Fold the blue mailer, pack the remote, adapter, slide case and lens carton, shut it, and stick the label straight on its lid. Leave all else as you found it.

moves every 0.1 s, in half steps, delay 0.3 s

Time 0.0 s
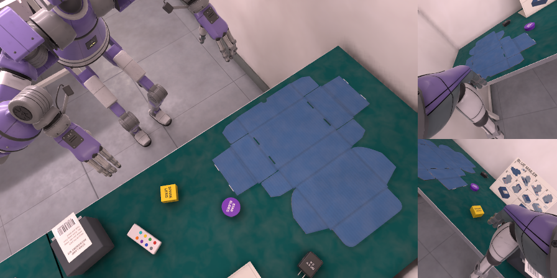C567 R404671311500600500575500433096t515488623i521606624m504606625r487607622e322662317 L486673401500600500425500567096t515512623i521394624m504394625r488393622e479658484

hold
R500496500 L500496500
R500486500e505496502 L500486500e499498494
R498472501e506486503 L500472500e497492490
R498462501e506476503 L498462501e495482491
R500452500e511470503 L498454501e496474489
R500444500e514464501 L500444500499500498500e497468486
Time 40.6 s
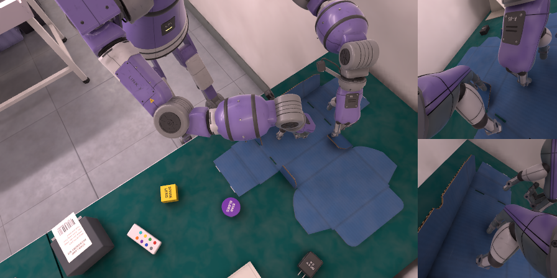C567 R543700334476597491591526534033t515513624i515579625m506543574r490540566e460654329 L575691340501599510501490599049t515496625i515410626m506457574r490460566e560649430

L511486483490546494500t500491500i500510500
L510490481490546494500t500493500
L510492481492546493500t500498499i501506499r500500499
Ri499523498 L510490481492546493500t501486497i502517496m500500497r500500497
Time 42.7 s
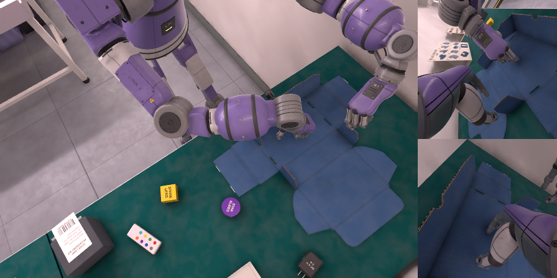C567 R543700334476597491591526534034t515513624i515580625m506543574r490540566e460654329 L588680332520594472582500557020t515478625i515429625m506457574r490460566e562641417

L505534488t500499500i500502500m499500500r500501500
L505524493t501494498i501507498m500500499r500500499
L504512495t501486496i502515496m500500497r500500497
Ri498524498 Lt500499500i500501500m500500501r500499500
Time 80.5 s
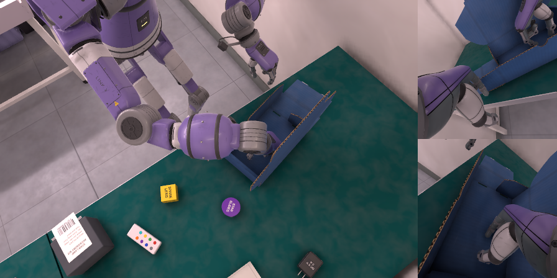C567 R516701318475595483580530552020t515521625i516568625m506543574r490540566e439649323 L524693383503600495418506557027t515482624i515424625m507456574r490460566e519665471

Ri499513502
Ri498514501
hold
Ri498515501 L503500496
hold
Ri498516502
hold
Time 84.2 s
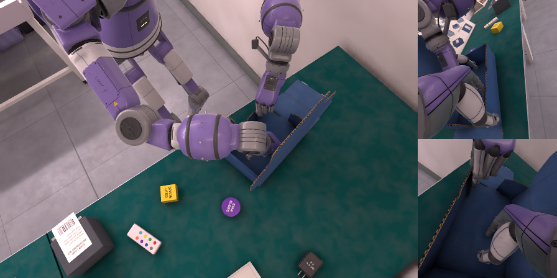C567 R516701318475595483580530552021t515521625i515571625m506543574r490540566e438649322 L524693356506600501538497592028t516483625i514424625m507456574r490460566e532653450

L543456508502462503500t499513499i502487499
L553450521503472501500t499519499i501480499
L564456540504484500500t502518500i499482499
L575474557505482502500t502513500i498489500
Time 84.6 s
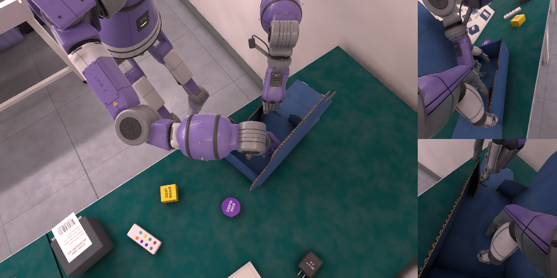C567 R516701318475595483580530552021t515521625i515572626m506543574r490540566e438649322 L528688357501600505512495599030t514484624i516422626m507456574r490460566e533652451

Ri497527498 L586498569510466501500
L586518573512458500500
L583528575509458500500
L576540575508462498500
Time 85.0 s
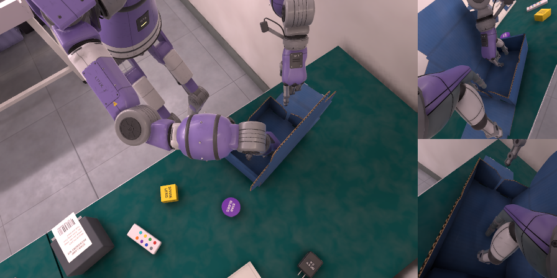C567 R516701318475595483580530552022t515521625i515572626m506543574r490540566e438649322 L541679366499600507494493600063t514506624i516400625m507456574r490460566e536646458

Ri496527499 L563552572508468493500e491488553
L546560559507476492500
L526564534508486493500
L511560512506494494500
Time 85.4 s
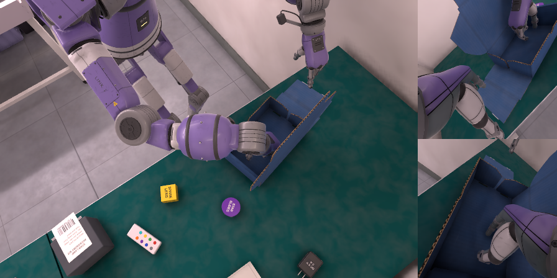C567 R516701318475595483580530552022t515521625i515572625m506543574r490540566e438649322 L558684383496599514464486592065t515508624i515399625m507456574r490460566e535643470

L505548502504498495500
L502532499504500495500
hold
hold
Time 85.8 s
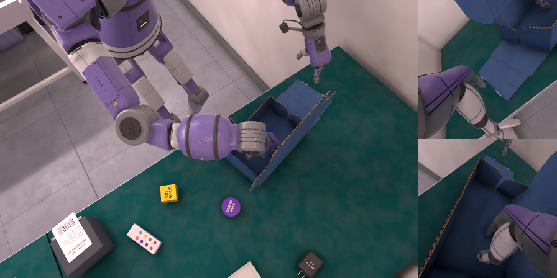C567 R516701318475595483580530552022t515521625i515572625m506543574r490540566e438649322 L565697392499598518452484586065t515508624i515399625m507456574r490460566e533644475

hold
Ri497526500 L499508494
L496514489
L490512483499500503500
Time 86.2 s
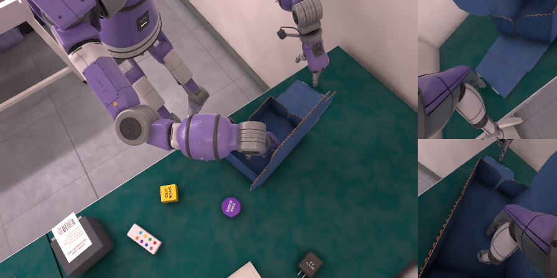C567 R516701318475595483580530552022t515521625i515572625m506543574r490540566e438649322 L565700392501598520451483586065t515508624i515399625m507456574r490460566e532646475

Ri497526499 L488506482497500506500
L492508490487500514500i501499500
L496510497479500523500i503497500
L500510500473498529500i505496499
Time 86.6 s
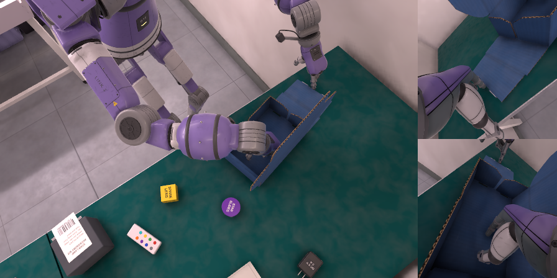C567 R516701318475595483580530552022t515521625i515572626m506543574r490540566e438649322 L563702390500598519451483586065t515508624i513401625m507456574r490460566e532647473

Ri497527499 L499510498471496530500i506496500
L499508498472496532500i507495499
L499508498474496531500
Ri497528499 L498508497472496532500i508495499
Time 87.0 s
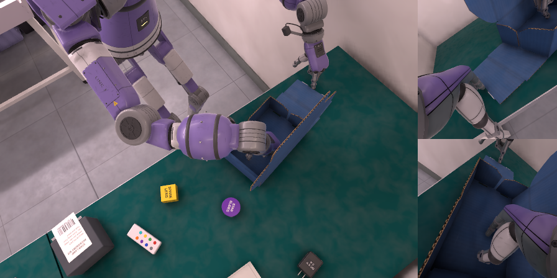C567 R516701318475595483580530552021t515521625i515571625m506543574r490540566e438649322 L563703389484599502450490586064t515508624i511402625m507456574r490460566e530647477

L498508497472498532500i509495500
L497508495472498532500i510495500
L496506493474498531500i510496500
L493506492475500532500i510495499
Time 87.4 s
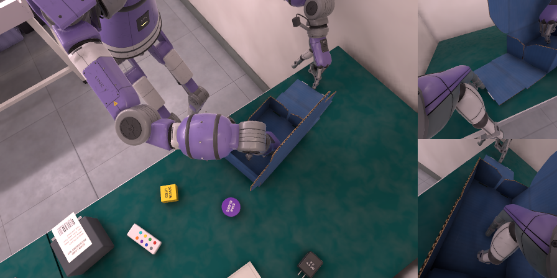C567 R516701318475595483580530552021t515521625i515571625m506543574r490540566e438649322 L563703390465592481447497585065t515508624i511400624m507456574r490460566e528648481

Ri497529498 L493504492475500530500i510495499
L492498490485502518500
L490492490i510494499
L488484486497506504500
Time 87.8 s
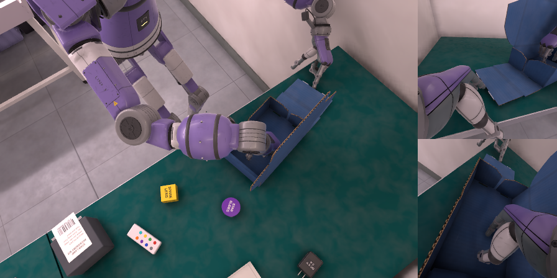C567 R516701318475595483580530552021t515521625i515572625m506543574r490540566e438649322 L563704390450579465444501583065t515508624i513401625m507456574r490460566e525653480

L486478483
L480470477
Ri497529499 L475464471i506495498e511482503
L468468467
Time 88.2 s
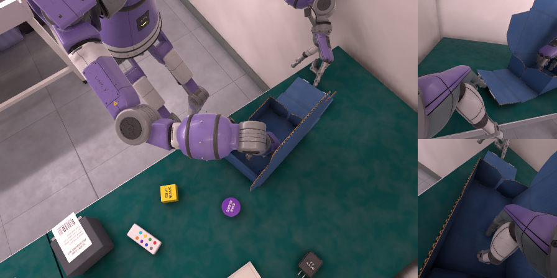C567 R516701318475595483580531552022t515521625i515572625m506543574r490540566e438649322 L563700390445572458442503581066t515508624i517399625m507456574r490460566e524654480

L466478464502502503500i504496498
L460500461508482510500
L453520457511462517500i499497498
Ri497528498 L450522459511458512500i497497498
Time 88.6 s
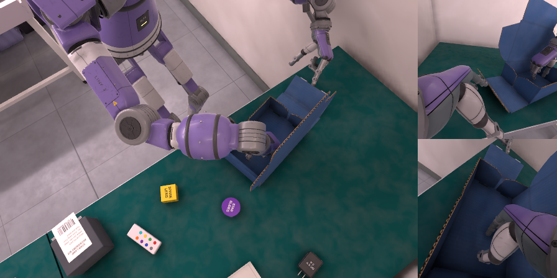C567 R515701318475595483580531552022t515521625i515573625m506543574r490540566e438649322 L560693386445572458442504582066t515508624i522398625m507456574r490460566e526651482

L454506462510464501500i497497498
L456496465508472489500i498497498
L459488468503476480500i499497498e469548494
L460484470502474474500i498497498e450576484
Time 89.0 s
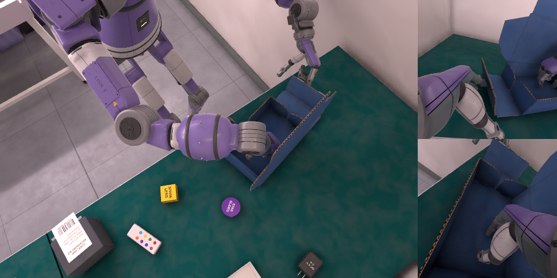C567 R516701318475595483580530552022t515521625i515573625m506543574r490540566e438649322 L550694377452571449423494563066t515508624i520398625m507456574r490460566e526648485

L455482468502472467500i498497498e438590470
L452480467503470460500i498498498e433592453
L451480465506464458500
L459480463509470458500
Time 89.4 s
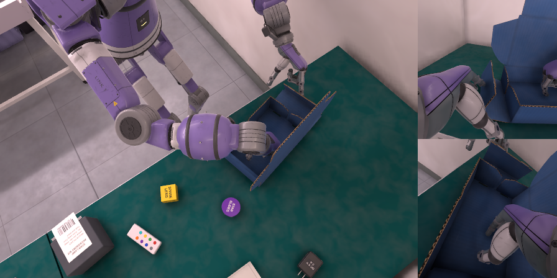C567 R516701318475595483580530552022t515521625i515572625m506543574r490540566e438649322 L542691371476579443411506546068t515508624i516395624m507456574r490460566e520657484

L479482462507494464500i501499499
L496488459508514473500i502499499
L505494463511520478500i502498498
L508498468512520484500i502497498
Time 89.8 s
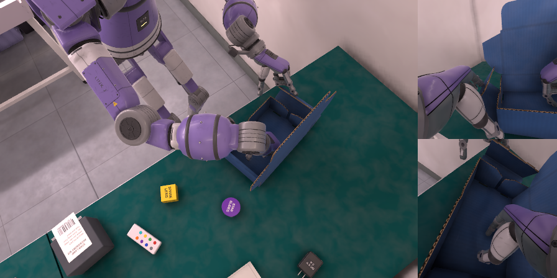C567 R516701318475595483580530552022t515521625i515573625m506543574r490540566e438649322 L534686363513583445410533528067t515508624i514395624m507456574r490460566e505676471

L505502484507512492500i501496498
Li501496498
Li501496497
Ri497528499 Li501496497
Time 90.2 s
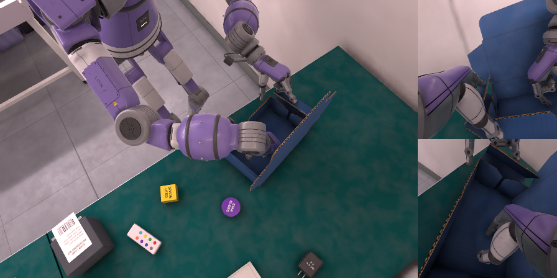C567 R516701318475595483580530552022t515521625i515573625m506543574r490540566e438649322 L534685357519584449420543541067t515508624i515397624m507456574r490460566e508675465

hold
Ri497527499 Li500501501
L503504496i499505503
Li499506503
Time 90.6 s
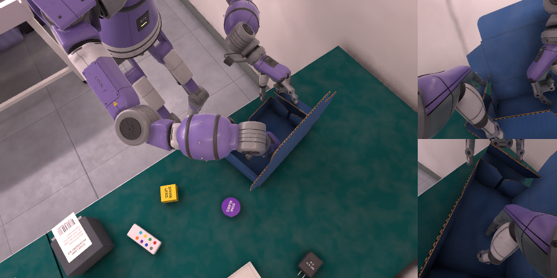C567 R516701318475595483580530552022t515521625i515572625m506543574r490540566e438649322 L534685357519584449420544542068t515508624i516393622m507456574r490460566e509675465

Li500506502m499500500
L503504498501500502500i500506502
Li501506502
L502502499
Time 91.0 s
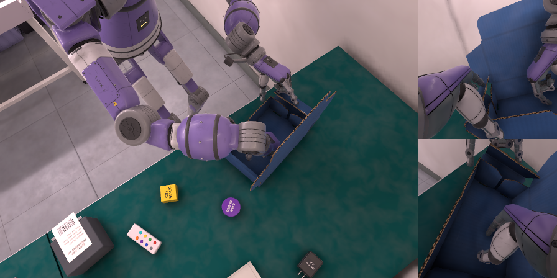C567 R516701318475595483580530552022t515521625i515572625m506543574r490540566e438649322 L534685357519584449420544542067t515508624i514395624m506456574r490460566e509675465

Li501505502m501500500
Ri496528498 Lt500497501i500507502
L510506515499510510500t500495501m500500499r500500499
L522510536494522522500i500505501m500500498r500500498e540448572
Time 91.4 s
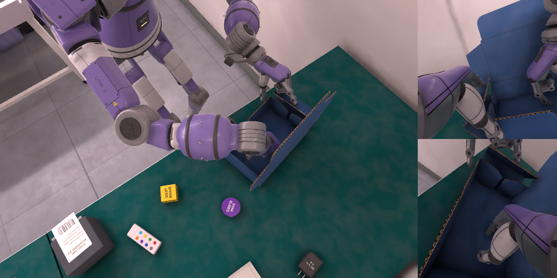C567 R516701318475595483580530552022t515521625i515572625m506543574r490540566e438649322 L534685357519584450420543542066t515508624i515398625m506456574r490460566e509675465

L532516546491534530500m500500497r500500497e560412592
L540520544491546537500e577378585
L537514534493540533500m500500498e571382554
L531508524497524524500e552410524
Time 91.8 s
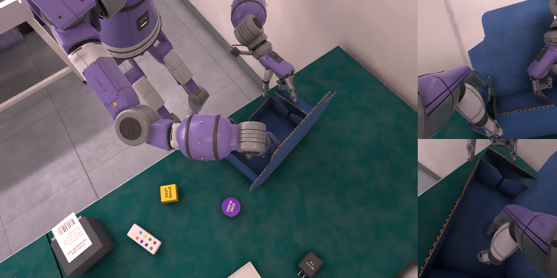C567 R516701318475595483580530552022t515521625i515573625m506543574r490540566e438649322 L536686360509584447421538547060t515503625i515401626m506456573r490460565e513670472

Ri497528499 L522508515503514517500i500503501
L517510511504514516500r500499499
L516510512503514517500
Ri497527499 L516510512503514517500
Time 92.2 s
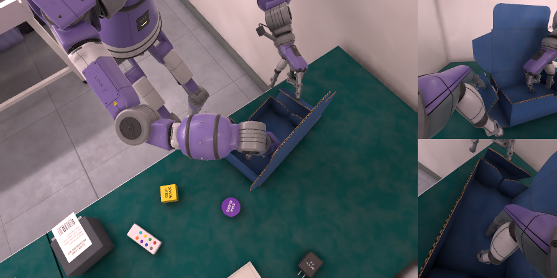C567 R516701318475595483580530552022t515521625i515572625m506543574r490540566e438649322 L542689368474580445429523567059t515503625i515401625m506456571r490460563e526648484

L520512512505514518500e518472488
L523516508509514520500e509500483
L516518505510518522500e502522478
L512516498508518518500
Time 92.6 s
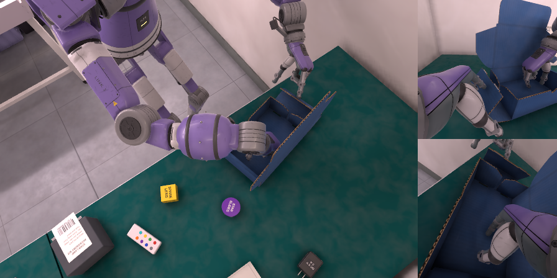C567 R516701318475595483580530552022t515521625i515572625m506543574r490540566e438649322 L544690372460577450434514574059t515503625i515402626m506456570r490459562e532637484

L508518486507514512500
L507518476504504503500
L510512465500490491500
L515506462496480484500
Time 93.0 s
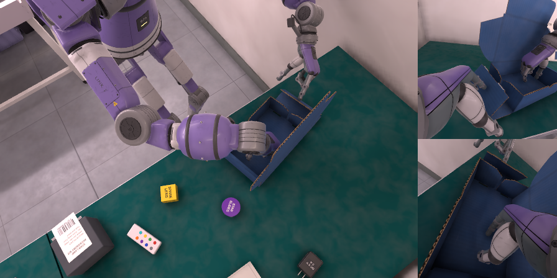C567 R516701318475595483580530552022t515521625i515572625m506543574r490540566e438649322 L547693373445573460442501582058t515503625i515403626m506456570r490459562e533639479

L516504459493478483500
L513504458493478483500
L497494463503486485500t500499500e498512485
L487484468518490483500
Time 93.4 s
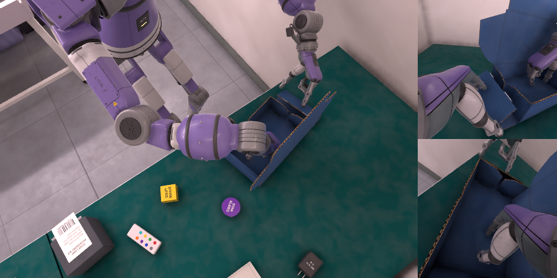C567 R516701318475595483580530552022t515521625i515572625m506543574r490540566e438649322 L550695366453576454436507576057t515503625i515405627m506456570r490459562e534641475

L484480472525490479500
L482480471528490476500
L481484470528492476500
L482488471525494475500
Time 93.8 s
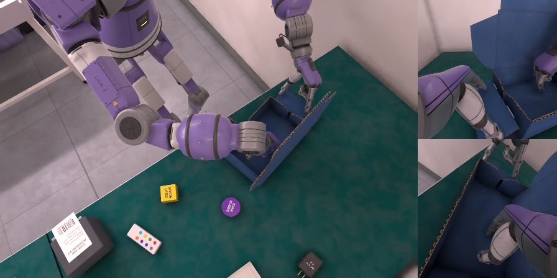C567 R516701318475595483580530552022t515521625i515572625m506543574r490540566e438649322 L549693359468584456430510571063t513508624i515404627m506456570r490459562e535643471

L486492478517496481500
hold
hold
Ri498526499
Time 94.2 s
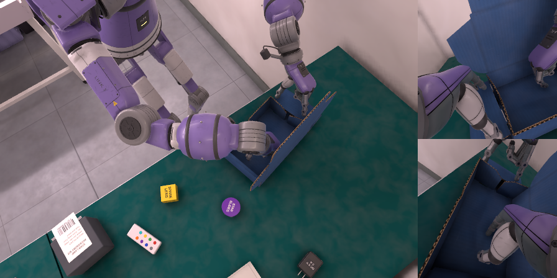C567 R516701318475595483580530552022t515521625i515572625m506543574r490540566e438649322 L545690354486595472428510569064t513509623i515404627m506456570r490459562e536645461

hold
hold
hold
Ri497526499
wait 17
Ri497525499
hold
hold
hold
hold
hold
hold
hold
hold
hold
hold
hold
hold
hold
hold
hold
Ri498525500
hold
hold
hold
hold
Ri497525499
hold
hold
hold
hold
hold
hold
Ri497526499
hold
hold
hold
hold
hold
hold
hold
hold
Ri497527498
hold
hold
hold
hold
hold
hold
hold
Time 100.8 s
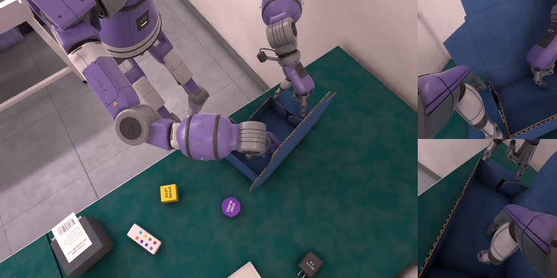C567 R516701318475595483580530552022t515521625i515573625m506543574r490540566e438649322 L545690354487596473428509569063t513508623i515404627m506456570r490459562e536646459

hold
Ri498526500
hold
hold
hold
Ri497526499
hold
hold
hold
hold
hold
Ri497525499
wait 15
Ri498525500
hold
hold
hold
hold
hold
hold
Ri497526499
hold
hold
hold
hold
hold
Ri497526498
hold
hold
hold
hold
hold
hold
hold
Ri497526500
hold
Ri497525500
hold
hold
hold
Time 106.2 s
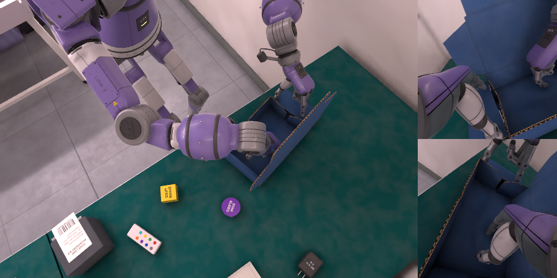C567 R516701318475595483580530552022t515521625i515572625m506543574r490540566e438649322 L545690354487596473428510569063t513508623i515404627m506456570r490459562e536646459

hold
hold
hold
hold
hold
hold
hold
Ri498525500
hold
Ri498526499
hold
hold
hold
hold
Ri497526499
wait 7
Ri497527498
hold
hold
hold
hold
L506484503503502498500t502491502i500503500
L509464511506506499500t502478503i501516501m500500499
L516450525504508503500t503465501i502530500m500500497r500500498
L522450540501508506500t502462497i502535496m500500497r500500497
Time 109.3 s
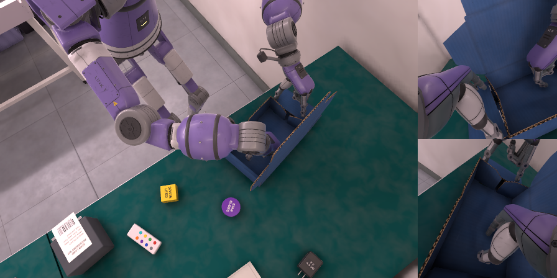C567 R516701318475595483580530552022t515521625i515573625m506543574r490540566e438649322 L544689354487596474428509569063t513508624i515404627m506456570r490459562e536646459

Ri497526500 L529458557498510513500t502469493i502529492m500500497
L537470566496514521500t499515499i498483499m500500503r500501505
Ri497525500 L543492570495518524500t499531501i498467502
L548506570493520524500t499531502i499468502r500501505
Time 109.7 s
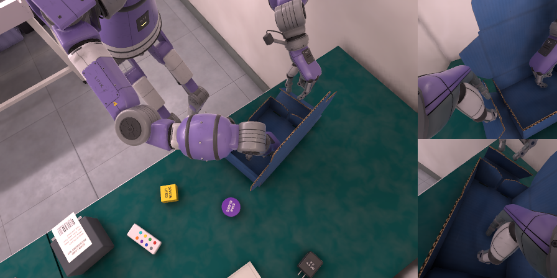C567 R516701318475595483580530552022t515521625i515573625m506543574r490540566e438649322 L548679361483596476432506573006t516469624i517439625m506456568r490459560e538639464

L543512561492518523500i500487500m500500504r500500502
L536508549494516517500i500496500m500500504e493488524
L520506528497510511500e497494511
Le501496502
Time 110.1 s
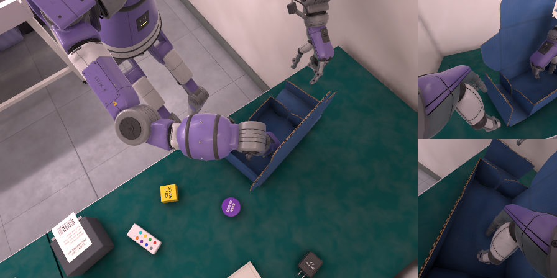C567 R516701318475595483580530552022t515521625i515572625m506543574r490540566e438649322 L555677376465590475442500582045t515494625i515411625m506456571r490460565e537632478

L502504499
hold
hold
Ri497526499
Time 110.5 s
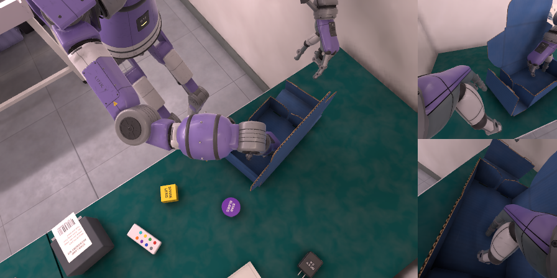C567 R516701318475595483580530552022t515521625i515572625m506543574r490540566e438649322 L558677381457587476447498585049t515497624i515409626m506456574r490460566e536630481

L501520497497498504500
L499550494493498508500
L495574491489496513500
L490588487488496516500
L486584483487496514500
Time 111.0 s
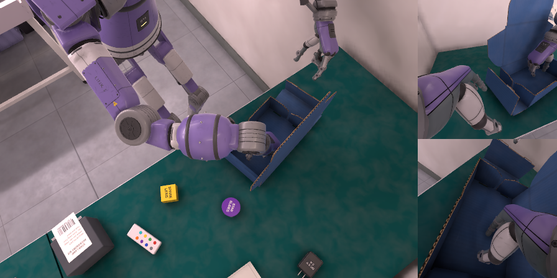C567 R516701318475595483580530552022t515521625i515572625m506543574r490540566e438649322 L558679381457587475447498585049t515497624i515409626m506456574r490460566e536630481

L483566477490498510500
L479546475495500507500
L475524471499500503500
L476504474501498497500
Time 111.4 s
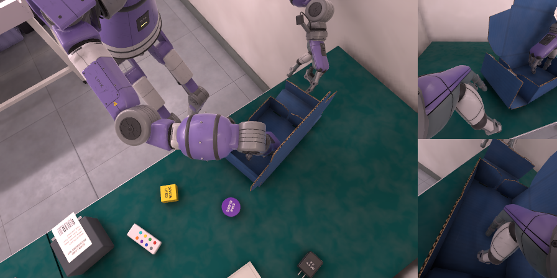C567 R516701318475595483580530552022t515521625i515572625m506543574r490540566e438649322 L555697378448578465445500583049t515497624i515409626m506456574r490460566e533640478

Ri497527499 L485486481501500497500
L490478487
L491476489
L494482485500494496500e510478501
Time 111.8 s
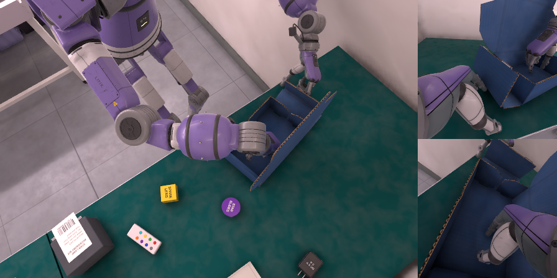C567 R516701318475595483580530552022t515521625i515572625m506543574r490540566e438649322 L550700372448577464444501583049t515497624i515409625m506456574r490460566e532645475

L500492479499486487500e511472503
Ri497527498 L502496478496482481500
L499498478495482478500
L499496473496482480500
